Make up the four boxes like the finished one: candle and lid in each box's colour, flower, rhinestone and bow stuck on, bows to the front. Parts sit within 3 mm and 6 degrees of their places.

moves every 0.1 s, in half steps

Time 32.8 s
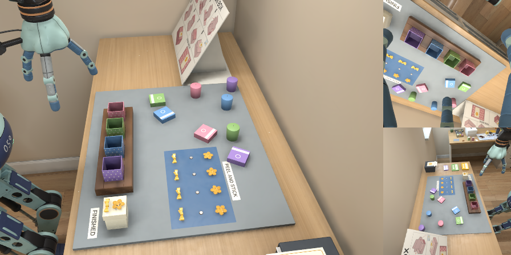C541 R427597402499600500481499598142t500418647i571541647m429541647e352499425

hold
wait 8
R503502499500504500500t500501500i499500500m501500500
R517512493500520500500t500512500i490494500m510494500
R536524487500538500500
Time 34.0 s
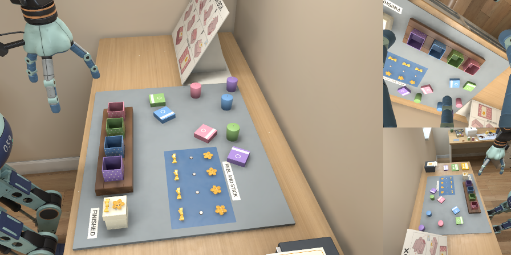C541 R429598402499600500488499599142t500421647i568540647m432540647e354499425

R551532479500552500500t500511499i491495499m509495499
R559536475501560498500t500507499i491495499m509495499
R561538476501564498500t500506500i490495500m510495500
R561540476498566499500t500505500i490494500m510494500
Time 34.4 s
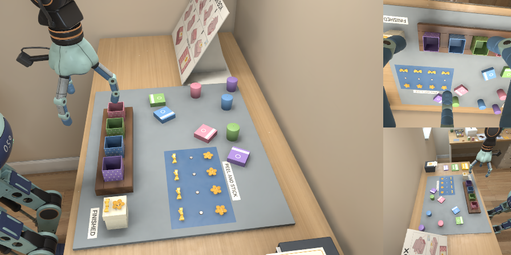C541 R442607396499600501536500593110t500435647i554531647m446531647e368503420

R561540476498566499500t500506500i489494500m511494500
R563538476501566498500t500507500i496497500m504497500
R561538476501566498500t500508500i496497500m504497500
R559538475499564497500t500508500i497498500m503498500
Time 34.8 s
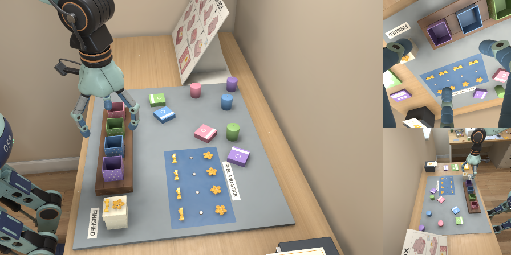C541 R454614391499600501573500569095t500442647i547527647m453527647e383509415

R549532480499554497500t500499500i496498500m504498500
R539524485499542497500t500510500i481489498m519489498
R521514492501524498500t500502500i499500500m501500500
Rt500504500
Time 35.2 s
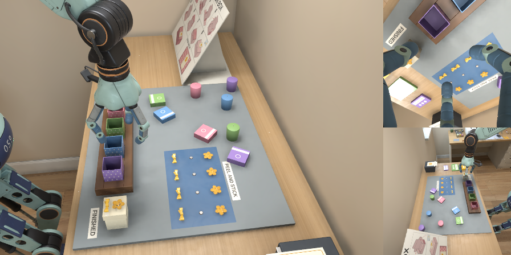C541 R463620388500600500590500543072t500450647i536521646m464521646e391514412

R500500500
hold
hold
B501496500
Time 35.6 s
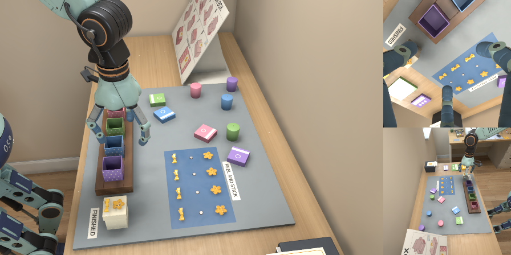C541 R463620388500600500590500543085t500449647i544525647m456525647e391514412

B503489500
B505482500
B507476501
B508471501
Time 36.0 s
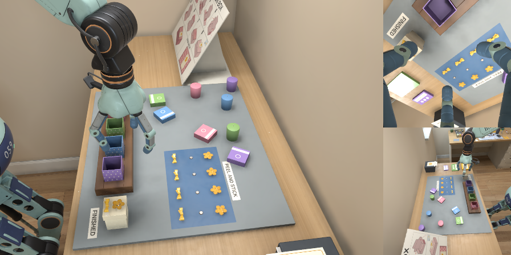C541 R467620381500600500590500543086t500449647i544525647m456525647e395514406

B509468501
B509467500
B509468500
B508471500
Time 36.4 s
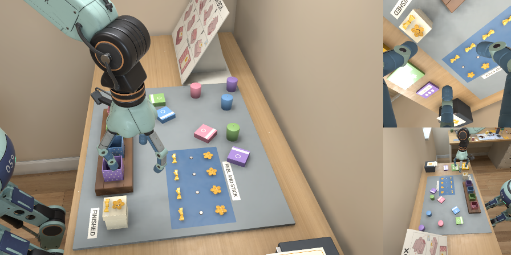C541 R473620367500600500590500543086t500449647i544526647m456525647e401514393

B507475501
B505480501
B504487500
hold
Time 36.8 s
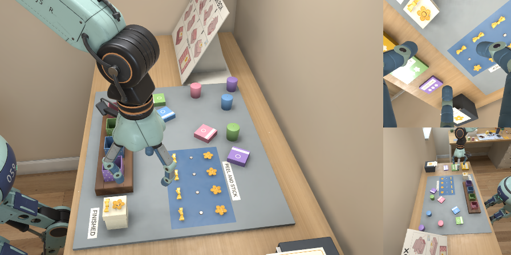C541 R477620360500600501590499543086t500449647i544526647m456525647e405514385

hold
hold
hold
hold
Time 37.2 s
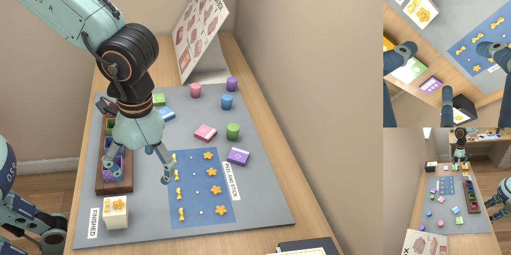C541 R477620361500600500590500543086t500449647i544526647m456525647e405514385

hold
hold
hold
hold
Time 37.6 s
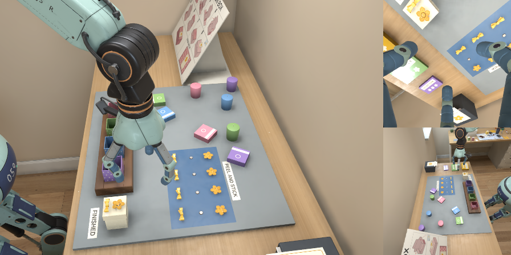C541 R477620361500600500590500543086t500449647i544526647m456525647e405514385

R525530502500492500500t500505500i496497500m504497500
R549562504500484500500t500512495i490494494m510494494
R570588506500480500500t500512494i490494493m510494493
R578596507500476500500t500511490i489494489m511494489
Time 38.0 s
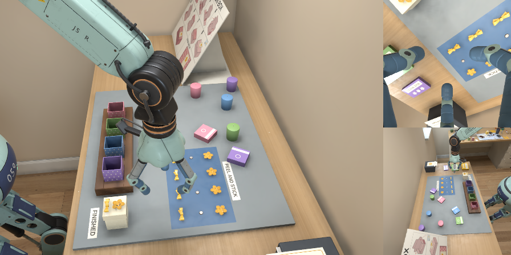C541 R488634362500600501585500553063t500460642i534520641m466520641e416523383

R580600507498474499500t500512489i489494490m511494490
R580600507499476497500t500511492i490494493m510494493
R569584508501480498500i491494497m509494497
R553566505501484498500i490494499m510494499
